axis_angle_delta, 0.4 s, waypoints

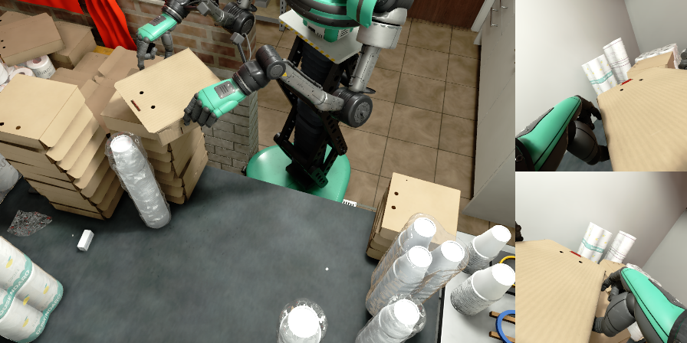R 550 -82 454, 39 23 -89, 92 -2 39, 33, tips 15 14 124, 15 80 126, 6 44 74, -10 40 66, -21 39 59. L 556 143 452, 37 -26 -89, -92 3 -39, 33, tips 15 -14 125, 15 -80 126, 6 -44 74, -10 -40 66, -22 -39 60. Base. Camera 840 746 1192, -33 -44 -83, -78 62 -2

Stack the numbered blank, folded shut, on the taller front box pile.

right position: -0.1 0.3 -0.1; rotation: 0.33 0.00 0.95 0.6; gripper: 3.3; thumb: 0.5 0.0 -0.1; index: 0.0 0.0 0.0; middle: 0.0 0.0 0.0; ring: 0.0 0.0 0.0; little: 0.0 0.0 0.0
left position: 0.1 -0.2 0.0; rotation: -0.73 -0.01 0.69 0.9; gripper: 3.2; thumb: 0.6 -0.2 -0.1; index: 0.0 -0.1 0.0; middle: 0.0 0.0 0.0; ring: 0.0 0.0 -0.1; little: 0.1 0.0 0.0
base: -0.4 -0.2 -1.2
